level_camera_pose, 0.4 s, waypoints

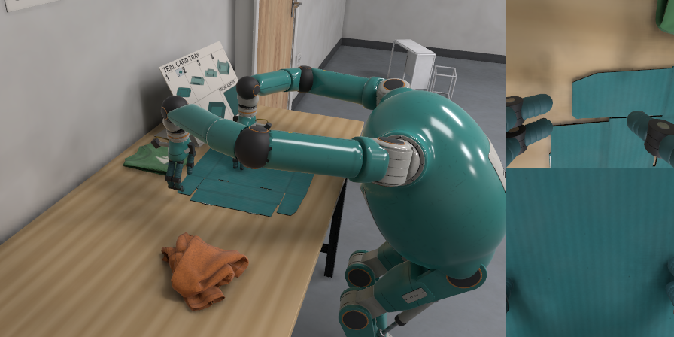R 2 726 1402, 1 100 1, -31 1 -95, 126, tips 0 -75 146, 12 74 147, -12 74 147. L -177 704 1191, 4 99 13, 31 -14 94, 60, tips 0 39 138, 12 -37 139, -12 -38 140. Base. Camera 1548, 2 48 87, 100 -3 0
R501682601501600501469501405126t500500500i500500500m500500500 L456676548504599513531486594060t500500500i500500500m500500500 B500500500

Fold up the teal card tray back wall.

R501683600501600500469501405126t500501499i500501500 L455678547504599513530486594052t500497496i500504492m500505491
